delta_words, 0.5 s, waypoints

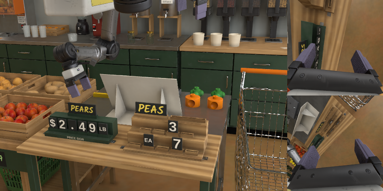R 160 121 1206, 7 96 27, 52 19 -83, 94. L -280 461 1379, 33 94 -11, -31 0 -95, 94. Camera 741, -1 34 94, 100 3 0

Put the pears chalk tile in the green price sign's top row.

done
